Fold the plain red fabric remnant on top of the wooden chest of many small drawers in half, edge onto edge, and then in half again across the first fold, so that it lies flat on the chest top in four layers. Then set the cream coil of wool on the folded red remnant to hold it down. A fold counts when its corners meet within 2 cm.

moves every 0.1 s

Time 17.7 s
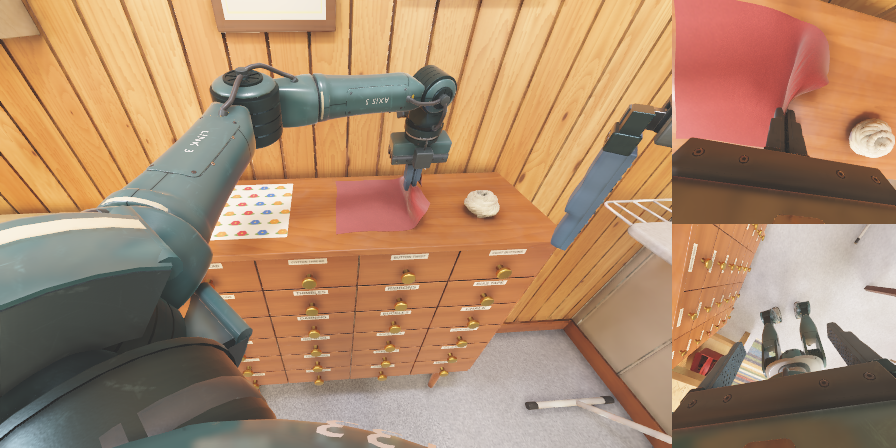C539 R553531277500600499575499434110e601490222 L538576383504598518600496503002e466524347

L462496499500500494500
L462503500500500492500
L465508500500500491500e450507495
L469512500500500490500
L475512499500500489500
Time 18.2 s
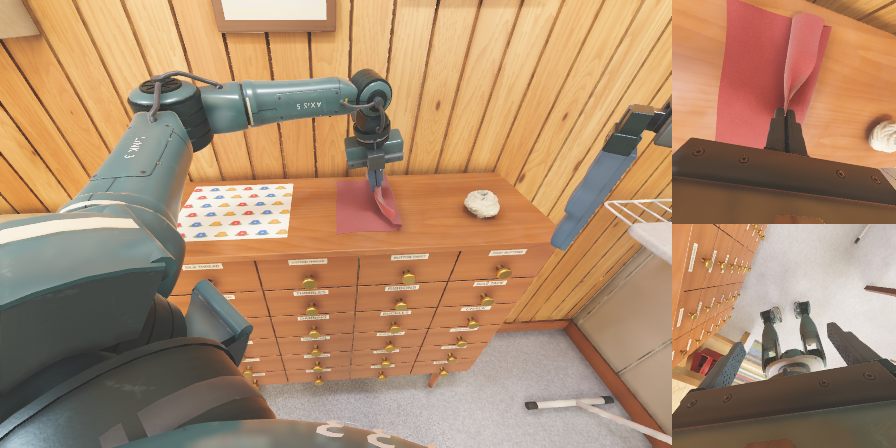C539 R553531277500600499575499434110e601490222 L521577383516597518598483503002e440527345

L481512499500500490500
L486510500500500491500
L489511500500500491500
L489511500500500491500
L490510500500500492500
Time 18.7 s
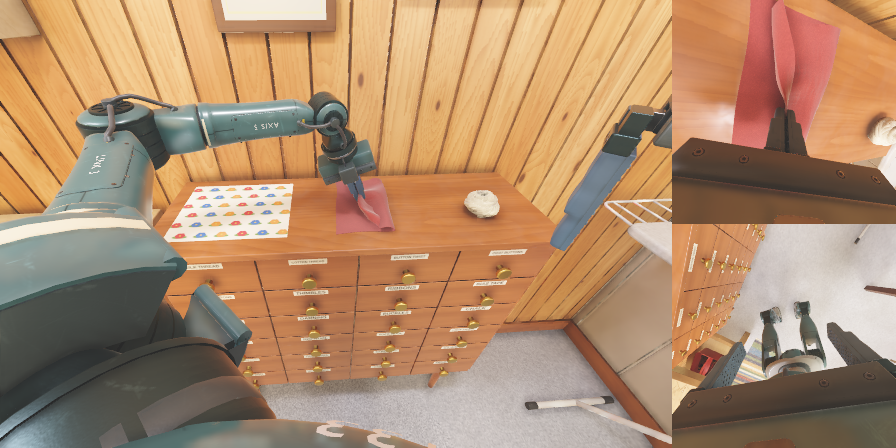C539 R553532277500600499575499434110e601490222 L512584383535592519593464503002e425532340

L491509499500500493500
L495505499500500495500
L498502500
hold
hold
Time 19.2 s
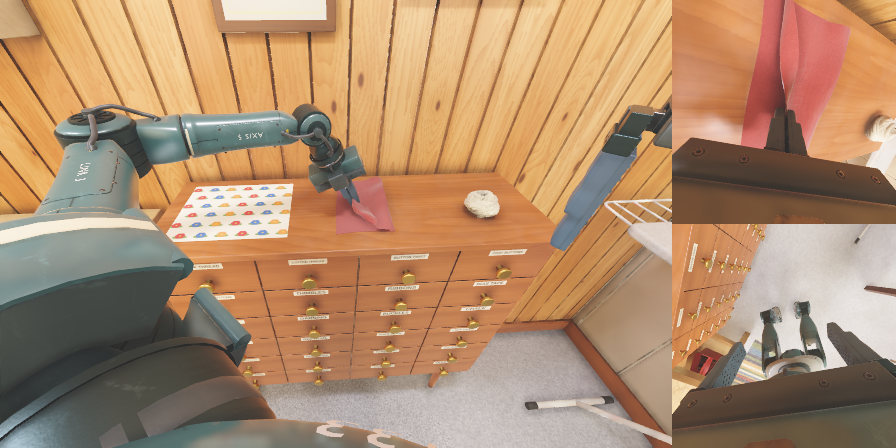C539 R553532277500600499575499434110e601490222 L510586383541589519590457503002e420534338

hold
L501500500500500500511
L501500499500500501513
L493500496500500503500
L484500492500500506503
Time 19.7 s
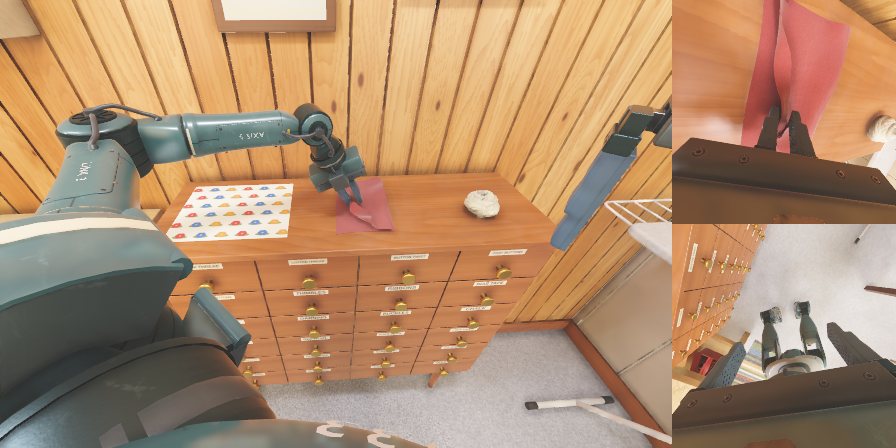C539 R553532277500600499575499434110e601490222 L509586382540590519591459503015e420534338

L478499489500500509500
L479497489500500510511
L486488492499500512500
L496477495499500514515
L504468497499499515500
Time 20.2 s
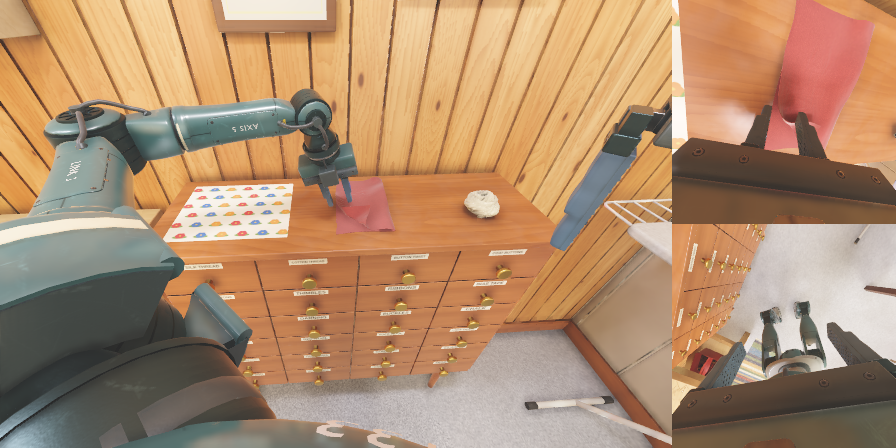C539 R553532277500600499575499434110e601490222 L501581377522596518597478503038e420532338

L507467499499497515511e532481514
L507475501498492511500e529482511
L506485502498486506503
L505493502498483502500
L504497502498482499504
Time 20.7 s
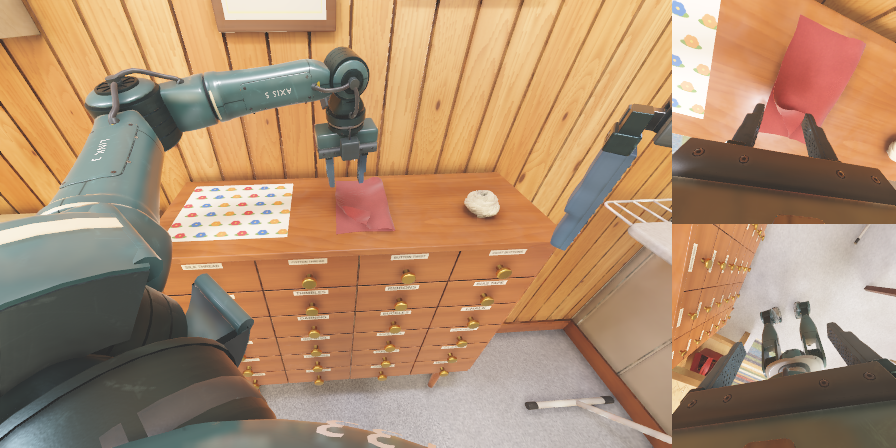C539 R553531277500600499575499434110e601490222 L504570378503599516598494521052e433525342

L504499503498481498500
L504500503498481498504
L504500502498481499500
L504500502498481499503
L504500502498481499500
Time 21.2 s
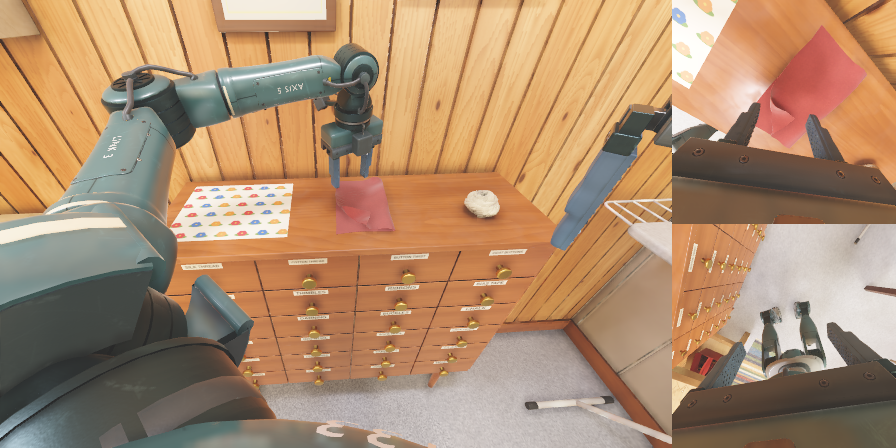C539 R553531277500600499575499434110e601490222 L506570379500599513585493553063e437524344

L504500503498481498503
L504499503498482498500
L504499503498482499504
L504499502498481499500e508495501
L504500502498481499503
